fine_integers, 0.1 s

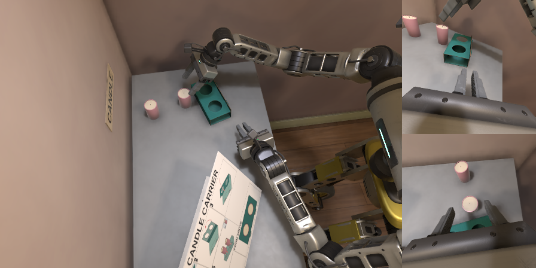R 583 -370 118, 58 17 -79, 28 -96 1, 68. L 405 -208 68, 32 -87 -38, -94 -35 2, 13. Base. Camera 520 299 994, 3 -47 -88, -100 3 -5
58278,-37027,11793,-28656,-4178,-9719,6821,40495,-20814,6842,18004,-12292,11867,1270,0,0,0

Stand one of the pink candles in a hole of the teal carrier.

58263,-37025,11789,-28658,-4180,-9719,6822,40525,-20801,6847,17979,-12317,11857,1270,7,-4,-1
